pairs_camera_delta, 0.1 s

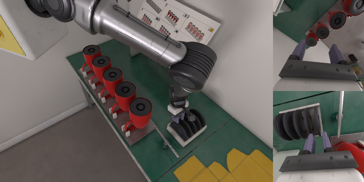R 216 139 870, 15 77 62, -81 45 -37, 24. L -135 -398 888, 0 63 78, -28 74 -61, 71. Base. Camera 1691, 0 -63 -78

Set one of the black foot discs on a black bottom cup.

R: position x=+0 y=+2 z=+1 rotation rx=+0.0 ry=-0.2 rz=-0.2 | L: position x=+0 y=+0 z=+0 | base forward=+0 left=+0 turn_left=+0.0
